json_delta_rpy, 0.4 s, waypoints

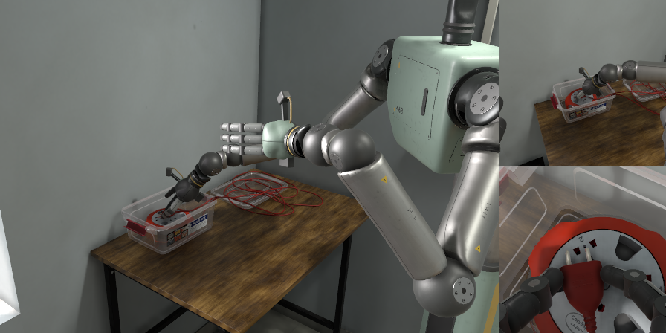R 719 -438 96, 62 -15 -77, -22 -98 2, 29, tips 0 -25 145, 23 87 141, 0 22 146, -23 86 142. L 507 33 516, 37 -90 -22, -93 -36 -9, 126, tips 0 76 145, 23 -74 147, 0 -74 147, -23 -74 147. Camera 683 1018 857, -15 -91 -38, -99 15 3

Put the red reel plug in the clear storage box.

{"right": {"position": {"x": 7.1, "y": -2.7, "z": -9.4}, "rotation": {"roll": -0.1, "pitch": -0.1, "yaw": 0.0}, "grip": 0.11, "thumb": {"thumb_x": 0.0, "thumb_y": 22.2, "thumb_z": -8.6}, "index": {"index_x": 0.0, "index_y": -0.1, "index_z": 0.1}, "middle": {"middle_x": 0.0, "middle_y": -33.1, "middle_z": -15.8}, "ring": {"ring_x": 0.0, "ring_y": -0.1, "ring_z": 0.1}}, "left": {"position": {"x": -0.5, "y": 0.2, "z": 0.2}, "rotation": {"roll": 0.0, "pitch": -0.1, "yaw": 0.0}}}
